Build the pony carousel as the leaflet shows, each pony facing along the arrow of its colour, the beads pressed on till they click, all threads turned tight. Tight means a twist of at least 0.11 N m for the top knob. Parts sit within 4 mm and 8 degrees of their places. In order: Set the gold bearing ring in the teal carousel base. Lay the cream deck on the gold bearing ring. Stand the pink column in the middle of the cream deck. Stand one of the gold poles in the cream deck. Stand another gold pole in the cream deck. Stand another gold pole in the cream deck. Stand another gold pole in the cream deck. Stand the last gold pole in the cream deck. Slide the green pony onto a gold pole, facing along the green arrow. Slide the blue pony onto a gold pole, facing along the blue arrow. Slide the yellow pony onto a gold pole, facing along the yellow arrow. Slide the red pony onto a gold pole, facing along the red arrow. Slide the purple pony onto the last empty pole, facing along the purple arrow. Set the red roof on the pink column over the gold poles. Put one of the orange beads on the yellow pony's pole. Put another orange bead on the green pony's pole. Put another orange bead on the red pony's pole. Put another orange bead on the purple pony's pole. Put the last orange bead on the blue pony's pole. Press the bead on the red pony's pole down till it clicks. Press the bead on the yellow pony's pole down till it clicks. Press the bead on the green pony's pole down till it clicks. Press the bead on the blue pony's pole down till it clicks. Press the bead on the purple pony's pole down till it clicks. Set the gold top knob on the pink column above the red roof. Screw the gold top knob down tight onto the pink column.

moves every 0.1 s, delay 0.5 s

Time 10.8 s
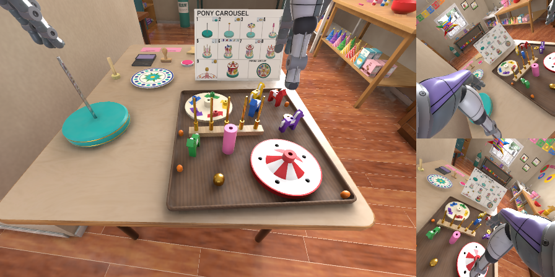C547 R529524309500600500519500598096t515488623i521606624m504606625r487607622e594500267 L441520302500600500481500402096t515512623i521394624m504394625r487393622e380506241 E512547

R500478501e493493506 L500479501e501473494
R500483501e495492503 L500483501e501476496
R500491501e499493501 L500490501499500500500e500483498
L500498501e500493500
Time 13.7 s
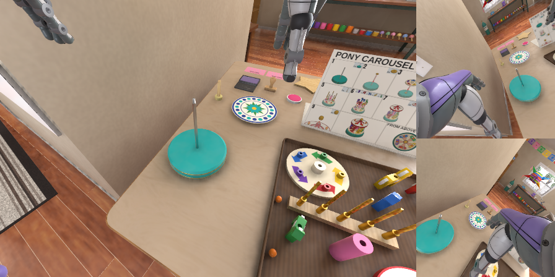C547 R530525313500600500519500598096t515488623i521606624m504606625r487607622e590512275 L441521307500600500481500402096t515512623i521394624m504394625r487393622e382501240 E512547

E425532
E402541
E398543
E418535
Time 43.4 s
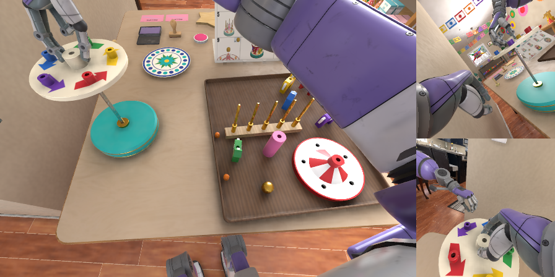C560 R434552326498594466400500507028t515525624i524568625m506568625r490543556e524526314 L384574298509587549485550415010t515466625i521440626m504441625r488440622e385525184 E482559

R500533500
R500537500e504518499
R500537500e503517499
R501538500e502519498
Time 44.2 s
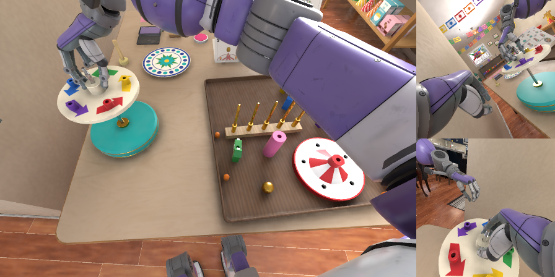C560 R434573326498594466400500507028t515525624i523568625m506568625r490543556e526537313 L384574298509587549485550415010t515466625i521440626m504441625r488440622e385525184 E482559

R500528499
R500521500
R500515500
R500507500
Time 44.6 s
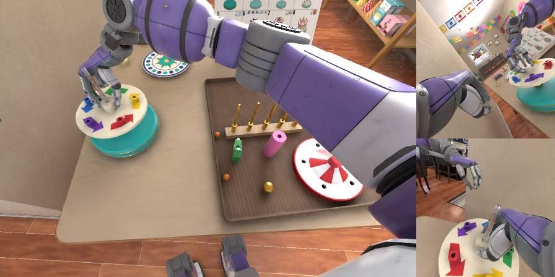C560 R434589326498594466400500507028t515525624i523568625m506568625r490543556e526545311 L384574298509587549485550415010t515466625i521440626m504441625r488440622e385525184 E482559

hold
hold
Rt503519495i499490497m500491497
Rt501506499i500496499m500497499
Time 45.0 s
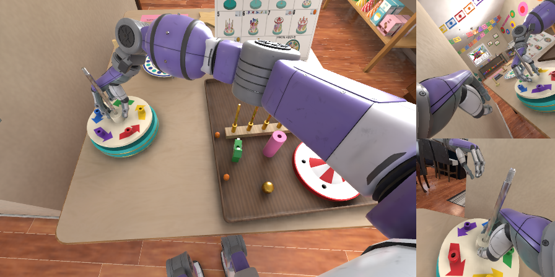C560 R434599326497594466400500507028t515525624i523568625m506568625r490543556e525550309 L384574298509587549485550415010t515466625i521440626m504441625r488440622e385525184 E482559

Rt500499500i500501500m500501500
Rt500499500i499501500m500501500
R500499500t500499500i499502500m500502500
Rt500498500i500502500m500502500
Rt500495500i500505500m500506500r500499502
Rt500491500i500509500m500509500r500499505
R500499500t500500499i500501500m500501500r500497506
R501491504t500497500i500503500m500503500r500498506
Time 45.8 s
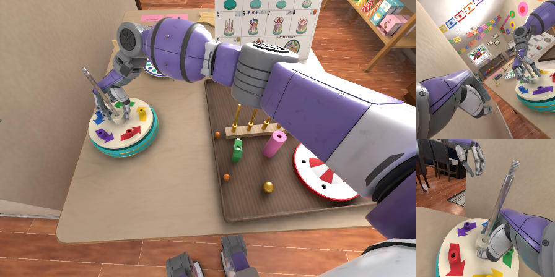C560 R434599326497594466400500507032t515522625i524570626m506570626r490543556e525550309 L384574298509587549485550415010t515466625i521440626m504441625r488440622e385525184 E482559

R501481509t500496500i500505500m500504500r500499505
R502472520
R503467529r500500502
R517474520500501500500
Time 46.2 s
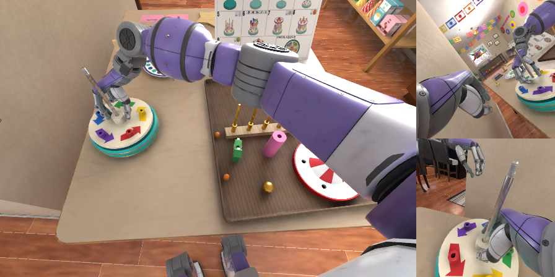C560 R434599326497594466400500507046t515516625i523577626m506577626r490542559e525550309 L384574298509587549485550415010t515466625i521440626m504441625r488440622e385525184 E482559

R536486502500502500500e547499514
R551496490500503500500e569506515
R555498485500503500500
R555498484499503500500
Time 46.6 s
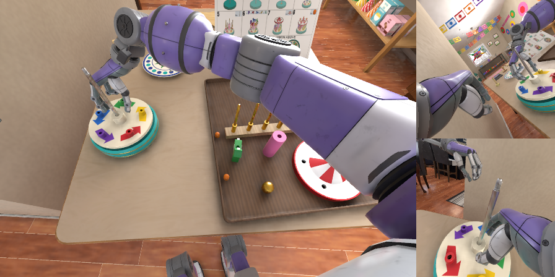C560 R434590331497594467400500507053t515513624i523581626m506580626r490540565e521544310 L384574298509587549485550415010t515466625i521440626m504441625r488440622e385525184 E482559

R556498483499503499500
R556498484499502499500
R555498484499502500500e557498488
R556499484499503500500e558496484
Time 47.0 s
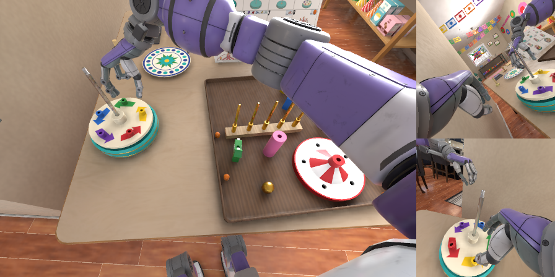C560 R449585333496594467400499510054t515513624i523581626m506581626r490540566e544544315 L384574298509587549484550415010t515466625i521440626m504441625r488440622e384525184 E482559

R556499483498503500500e557495479
R555499484498502500500
R556498485499502499500
R556498484499503499500
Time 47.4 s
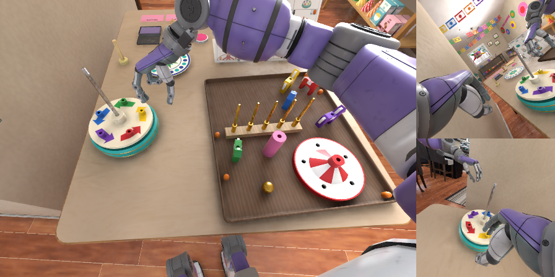C560 R472584327495595468401500514054t515513624i523581626m506581626r490540566e570545313 L384574298509587549485550415010t515466625i521440626m504441625r488440622e385525184 E482559

R555498484499503500500
R555498484499502500500
R555499484499502499500
R555502484499503499500
